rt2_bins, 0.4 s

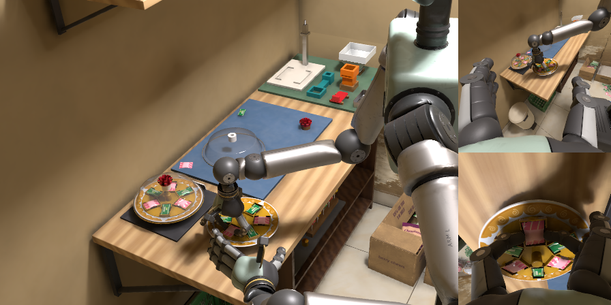R 550 -62 40, 4 -3 -100, 91 -42 5, 28, tips 0 -24 129, 23 90 138, 0 21 131, -23 91 138. L 403 310 351, 34 -91 -22, -91 -26 -32, 126, tips 0 76 145, 23 -74 147, 0 -74 147, -23 -74 147. Camera 170 1180 1230, 23 -79 -57, -97 -22 -8

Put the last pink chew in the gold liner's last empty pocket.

0 128 127 128 128 128 128 183 128 125 128 128 128 128 128 131 128 128 128 128 128 128 128 128 128 128 0 128 128 128 128 128 128 128 128 128 128 128 128
